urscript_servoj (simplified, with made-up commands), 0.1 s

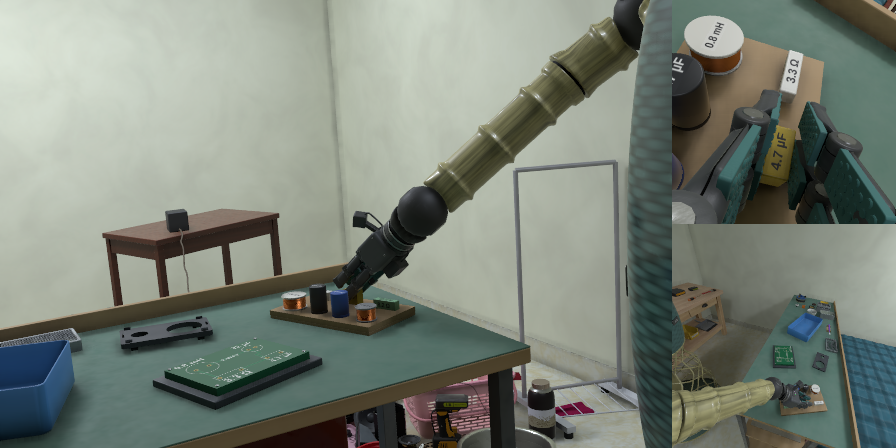R joints 123 54 25 103 28 29 100, 866 -465 54, 76 -6 -64, -7 -100 0, 17. Torso joints 688. Camera -1 696 421, 60 -78 -17, -80 -60 -8
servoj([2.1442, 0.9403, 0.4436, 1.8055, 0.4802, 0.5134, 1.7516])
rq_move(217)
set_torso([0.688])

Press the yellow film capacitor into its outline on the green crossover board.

servoj([2.1636, 0.9379, 0.4334, 1.8101, 0.4969, 0.5104, 1.7418])
rq_move(255)
